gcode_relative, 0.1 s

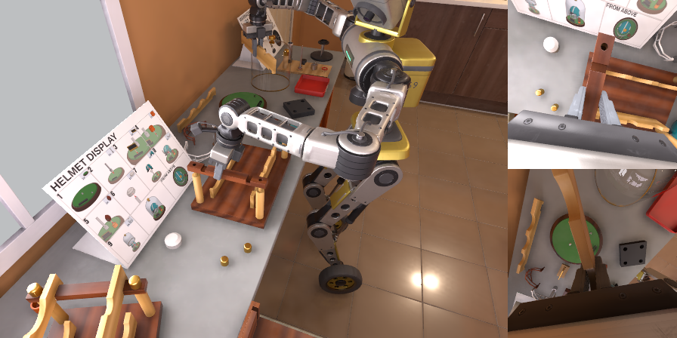R 410 -333 250, 1 0 -100, -91 -41 -1, 12. L 494 335 179, 25 -7 -97, -28 -96 0, 25. Base. Camera 374 987 785, 3 -74 -67, -100 -4 0

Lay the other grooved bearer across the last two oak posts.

T1 G91 G1 X0.0 Y0.0 Z0.0 A0.0 B0.0 C0.0 S0.0
T2 G91 G1 X0.1 Y0.0 Z-5.2 A0.0 B0.2 C0.0 S0.2
